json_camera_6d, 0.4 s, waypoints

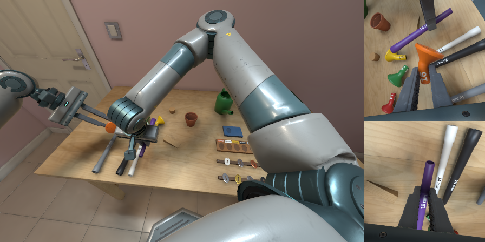R -160 96 529, -12 42 90, -99 -16 -5, 16. L -303 11 511, 58 44 68, -27 90 -34, 19. Base. Head -26 46. Camera 547, 0 -70 -72
{"right": {"position": [-0.160, 0.096, 0.529], "rotation": [-0.118, 0.893, -0.434, -0.986, -0.157, -0.054], "gripper": 0.016}, "left": {"position": [-0.303, 0.011, 0.511], "rotation": [0.763, -0.011, -0.646, -0.275, 0.899, -0.340], "gripper": 0.019}, "base": [0.000, 0.000, 0.000], "head": [-0.450, 0.798]}

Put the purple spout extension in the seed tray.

{"right": {"position": [-0.131, -0.020, 0.511], "rotation": [-0.195, 0.802, -0.565, -0.909, -0.365, -0.204], "gripper": 0.000}, "left": {"position": [-0.204, 0.038, 0.430], "rotation": [0.304, 0.374, -0.877, -0.538, 0.826, 0.166], "gripper": 0.000}, "base": [0.000, 0.000, 0.000], "head": [-0.450, 0.798]}
